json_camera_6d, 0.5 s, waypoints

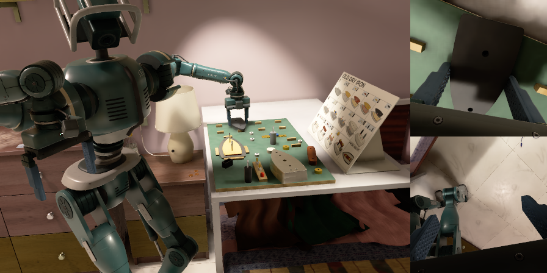R -281 88 702, 6 92 38, -55 35 -76, 110. L 156 -69 1647, 6 92 38, 98 -13 14, 71. Base. Camera 603, -6 -92 -38
{"right": {"position": [-0.281, 0.088, 0.702], "rotation": [0.830, 0.160, -0.535, -0.555, 0.346, -0.757], "gripper": 0.110}, "left": {"position": [0.156, -0.069, 1.647], "rotation": [-0.179, -0.362, 0.915, 0.982, -0.127, 0.142], "gripper": 0.071}, "base": [0.000, 0.000, 0.000]}

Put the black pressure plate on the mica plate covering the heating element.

{"right": {"position": [-0.281, 0.088, 0.702], "rotation": [0.830, 0.160, -0.535, -0.555, 0.346, -0.757], "gripper": 0.110}, "left": {"position": [0.148, -0.103, 1.606], "rotation": [-0.018, -0.377, 0.926, 0.998, -0.066, -0.007], "gripper": 0.062}, "base": [0.000, 0.000, 0.000]}
